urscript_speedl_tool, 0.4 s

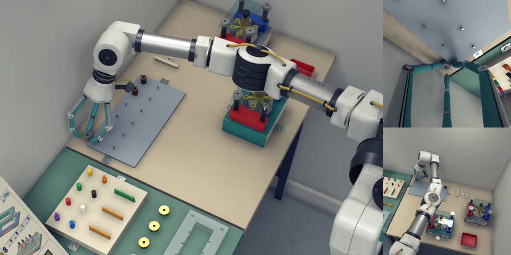R -236 1422 1051, -28 94 -20, -13 -24 -96, 33, tips 0 -23 199, 20 11 199, -20 11 199. Base. Camera 1439, 3 80 60, 100 -4 0

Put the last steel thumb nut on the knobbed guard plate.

speedl(in_tool([-0.017, 0.050, 0.016, 0.00, 0.00, 0.00]), a=5)
rq_move(207)
set_thumb([0.000, 0.000, 0.000])
set_index([0.000, 0.000, 0.000])
set_middle([0.000, 0.000, 0.000])
set_base([0.000, 0.000, 0.000])
